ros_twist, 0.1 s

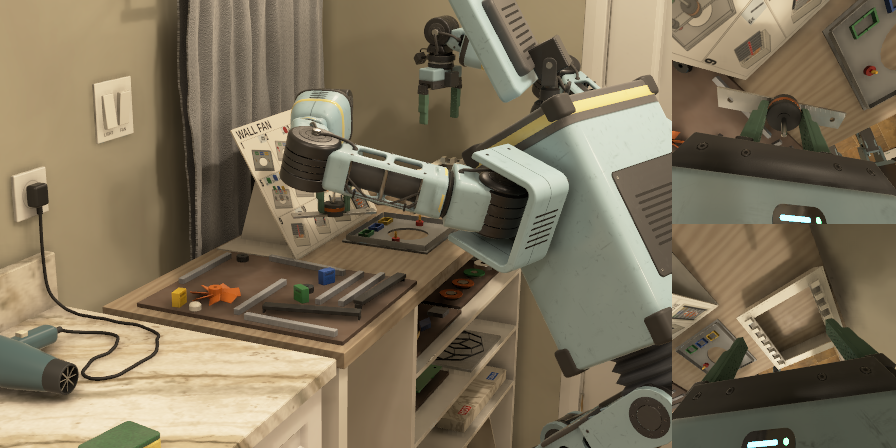R 659 -314 215, 0 0 -100, 0 -100 0, 110. L 517 208 116, -1 0 -100, -56 -83 0, 43. Base. Camera -960 1743 706, 66 -69 -28, -72 -69 0

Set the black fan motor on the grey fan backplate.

right_twist: {linear: {x: 0.000, y: 0.000, z: 0.000}, angular: {x: 0.00, y: 0.00, z: 0.00}}
right_gripper: {position: 0.110}
left_twist: {linear: {x: 0.001, y: -0.234, z: -0.023}, angular: {x: 0.01, y: 0.01, z: 0.92}}
left_gripper: {position: 0.033}
cmd_vel: {linear: {x: 0.000, y: 0.000}, angular: {z: 0.00}}
